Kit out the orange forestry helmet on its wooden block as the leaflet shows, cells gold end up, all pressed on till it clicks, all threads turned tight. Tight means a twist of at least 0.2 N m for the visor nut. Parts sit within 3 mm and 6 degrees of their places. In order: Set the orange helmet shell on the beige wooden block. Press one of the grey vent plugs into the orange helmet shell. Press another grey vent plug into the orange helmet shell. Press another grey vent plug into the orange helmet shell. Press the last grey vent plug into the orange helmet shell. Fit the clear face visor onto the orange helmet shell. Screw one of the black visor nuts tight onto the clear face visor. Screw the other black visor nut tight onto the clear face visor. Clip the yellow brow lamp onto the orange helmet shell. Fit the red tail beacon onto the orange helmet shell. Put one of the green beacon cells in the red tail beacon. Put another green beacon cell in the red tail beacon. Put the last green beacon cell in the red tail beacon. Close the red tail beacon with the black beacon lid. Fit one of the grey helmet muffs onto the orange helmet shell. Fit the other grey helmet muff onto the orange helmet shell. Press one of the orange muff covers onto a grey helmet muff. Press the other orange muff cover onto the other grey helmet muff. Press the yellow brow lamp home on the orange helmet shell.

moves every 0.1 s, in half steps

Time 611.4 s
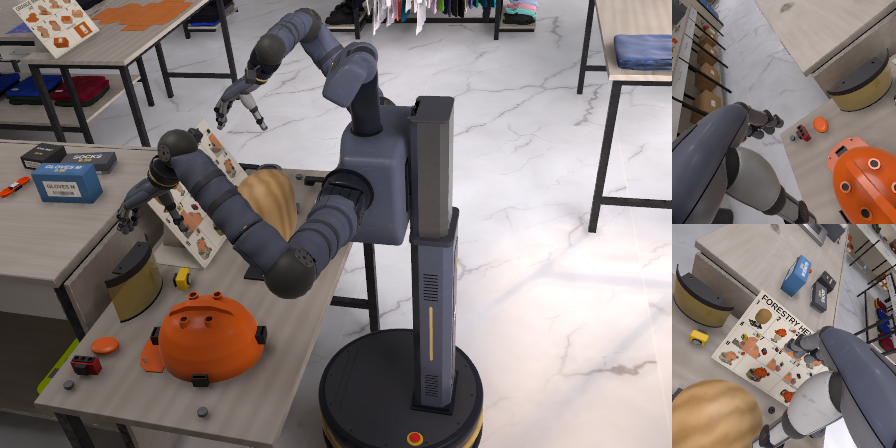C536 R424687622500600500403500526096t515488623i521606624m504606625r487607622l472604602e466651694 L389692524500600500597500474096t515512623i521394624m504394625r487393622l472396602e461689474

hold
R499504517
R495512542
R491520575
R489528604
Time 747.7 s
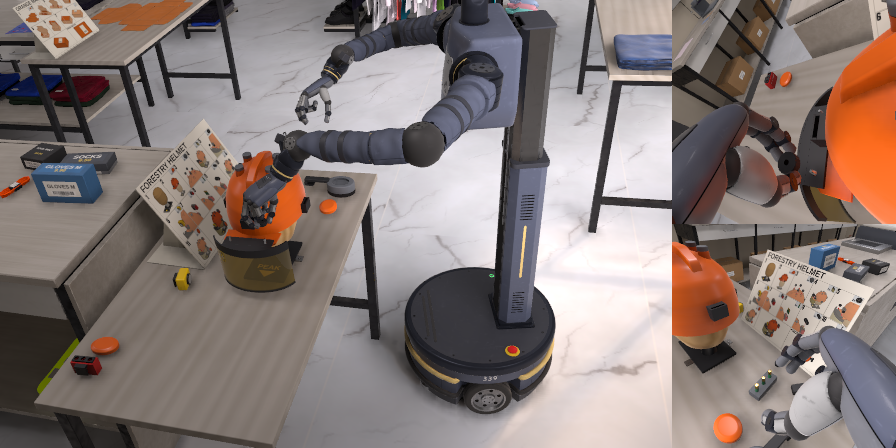C536 R465728706501583444403487480050t515514625i523580626m507579625r490540566l479539560e537701802 L433732580494600499594506533017t515470624i523437625m505438625r490457556l478458551e530672551

L492532497e489508507
Le496504502
L502500501499500502500
hold
hold
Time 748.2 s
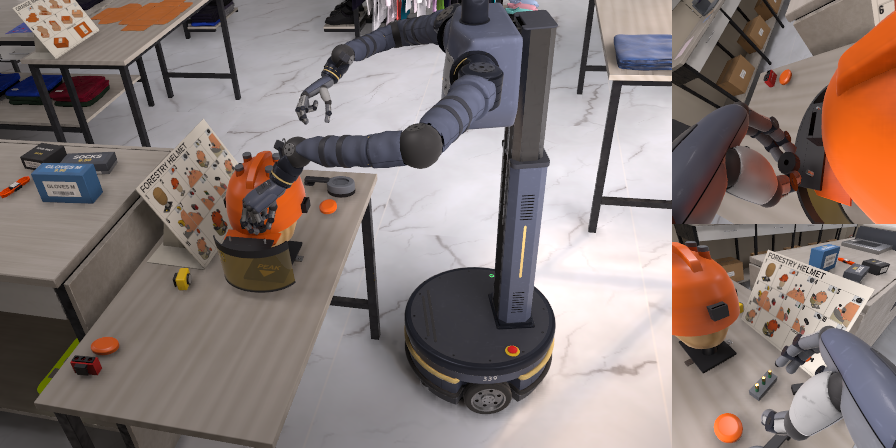C536 R465728706501583444403487480050t515514625i523580626m507579625r490540566l479539560e537701802 L432736579494600498594507534017t515470624i523437625m505438625r490457556l478458551e529674552

hold
R488500480496504499500 L500500500
R474500456491508495500
R458502431479518491500
R446502411469528488500
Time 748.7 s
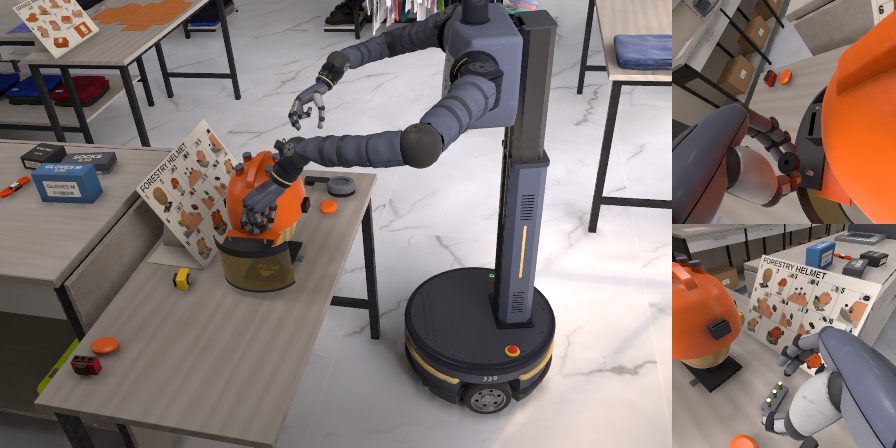C536 R458728694499576435401490491050t515514625i523580626m507579625r490540566l479539560e531707796 L432736579494600498594507534017t515470624i523437625m505438625r490457556l478458551e529674552

R442504400462534487500
R441506397458536489500
R443510398458534492500
R446512404464530494500
R461518420477522497500e492554404
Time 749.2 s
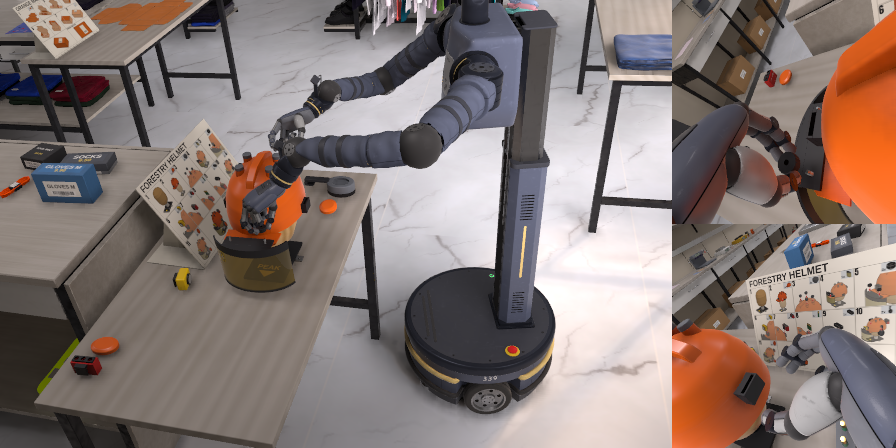C536 R442730667483550415402501521050t515514625i523580626m507579625r490540566l479539560e522728767 L432736579494600498594507534017t515470624i523437625m505438625r490457556l478458551e529674552

R478520444489512501500
R491512473496506502500
R498502493
hold
hold
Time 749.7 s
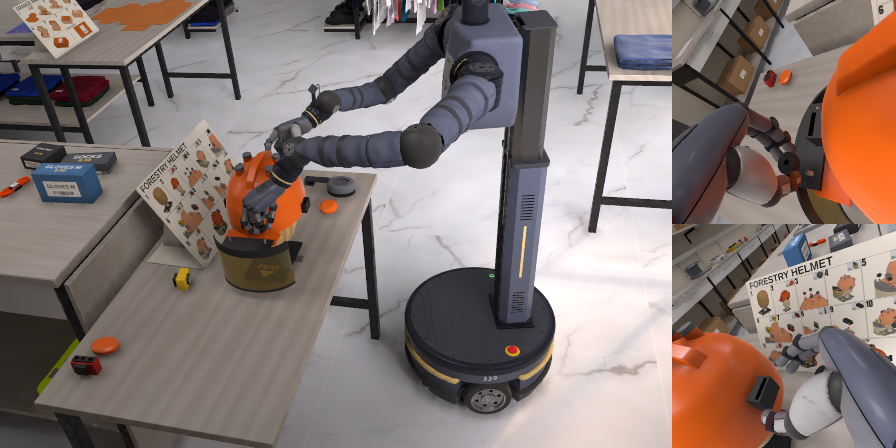C536 R440732662479547414403501524050t515514625i523580626m507579625r490540566l479539560e522733758 L432736580494600498594507534017t515470624i523437625m505438625r490457556l478458551e529674552

R497508485
R494516469497500500500
R493520464
R494518469499502502500
R497508482
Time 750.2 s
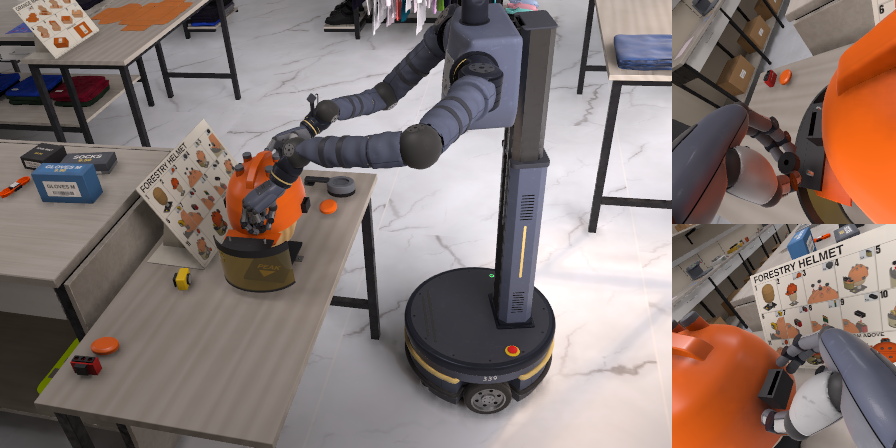C536 R439736654479546414403501525050t515514625i523580626m507579625r490540566l479539560e521735751 L432737579494600498594507534017t515470624i523437625m505438625r490457556l478458551e529674552

Li498512497m501509497
hold
Rt500504500i500496500m500495500
Rt500505500i500495500
Rt500505500i500495500m500495500
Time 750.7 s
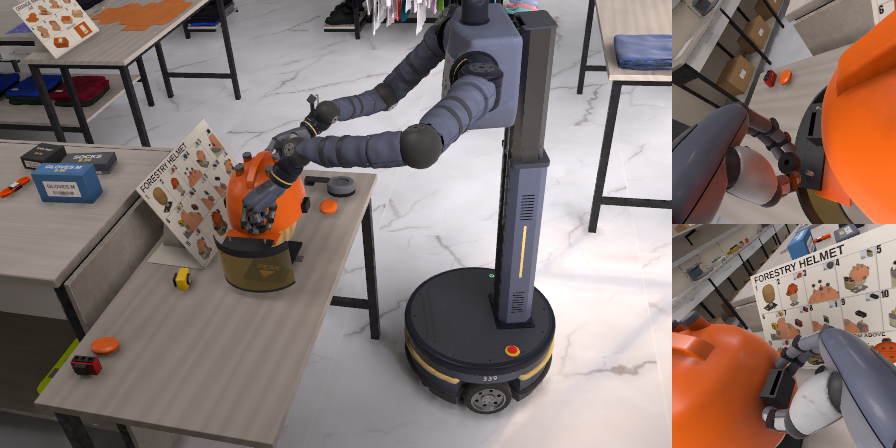C536 R439736654478546414403501525042t515518625i523576626m507575625r490540566l479539560e522735750 L432736579494600498594507534018t514470624i523437626m507437626r490457556l478458551e529674552

Rt500505500i500494500m500495500
Rt500505500i500494500m500495500
Rt500505500i500494500m500495500
Rt500505500i500494500m500494500
Rt501509498i500495499m499496499
Rt502527492i499488496m499489495r500501498l500501498
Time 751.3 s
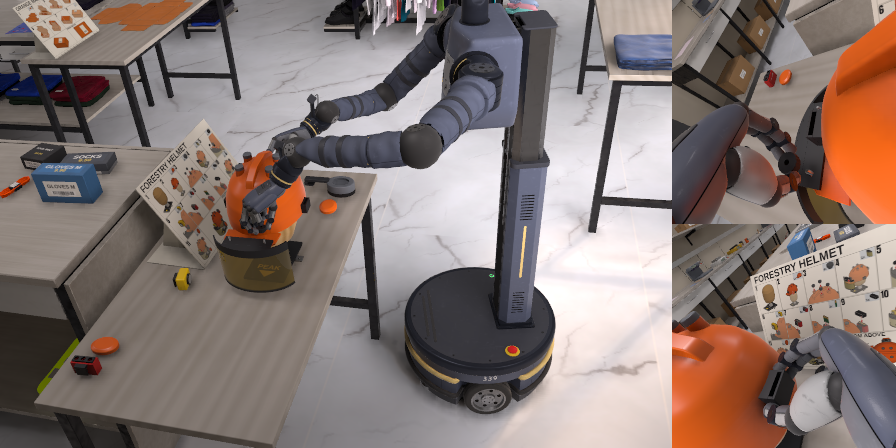C536 R439736654478546414403501525032t515522625i524569626m506569626r490540566l479539560e522735750 L432736579494600498594507534018t514470624i523437626m507437626r490457556l478458551e529674552

Rt505542482i498481493m499482491r500500497l501500497
R500502500t505545479i497477492m499479490r500500497l501500497
R504508501496502502500t505545479i497476491m499478490r500500497l501500497
R507514501492502504500m499477490r500500497
R504512501t505544479r500500497l500500498
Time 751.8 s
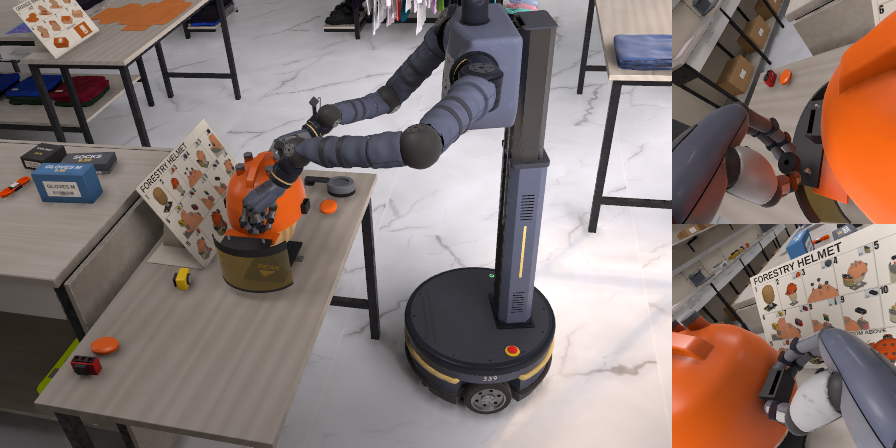C536 R439738654476543413403500526029t515524624i524569625m507569625r490540561l479539555e524737750 L432736579494600498594507534018t514470624i523437626m507437626r490457556l478458551e529674552

Rr500500497l500500498
hold
R502500501r500501497l500501498
L502502501t503479493i499512496m499510496
L502516504498500503500
Rr500501499l500501499 L501528506498500506500
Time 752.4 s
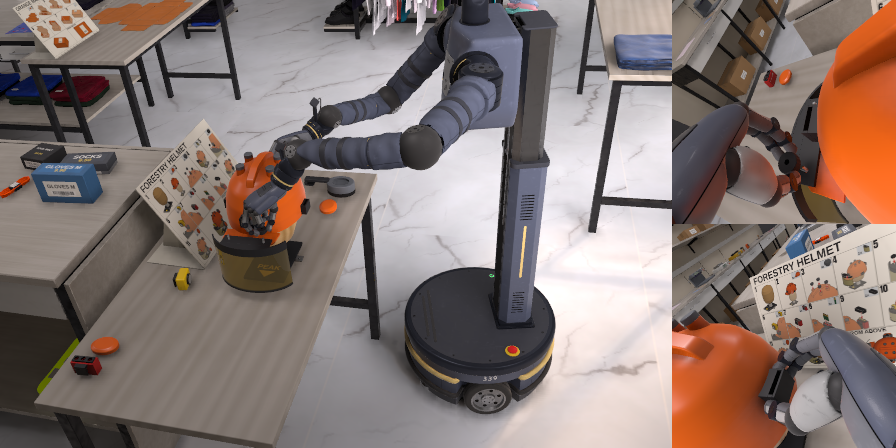C536 R439738654476542413404500526029t516524624i525569625m507569625r490541557l479540552e524738750 L432739580492600497594508534017t515470624i524438626m506437625r490457556l478458551e529674552

L499522504
hold
Rr499501499l500501499
hold
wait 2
L501502498499500502500
